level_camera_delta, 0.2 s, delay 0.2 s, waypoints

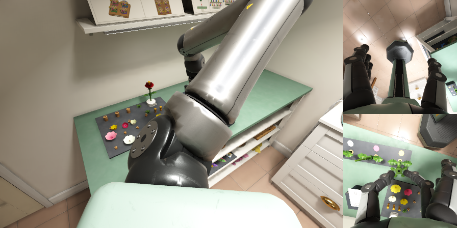R 125 463 543, 16 98 -12, -61 1 -79, 19, tips 0 -21 145, 23 91 138, 0 15 147, -23 91 138. L -434 311 -88, 0 100 0, 7 0 100, 126, tips 0 76 145, 23 -74 147, 0 -74 147, -23 -74 147. Base. Head -86 41. Camera 645, 0 65 76, 100 0 0

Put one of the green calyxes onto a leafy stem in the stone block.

R500500500500500500486t500504499i500501500m500494498r500500500 L500500500500500500500 B500500500 E501500
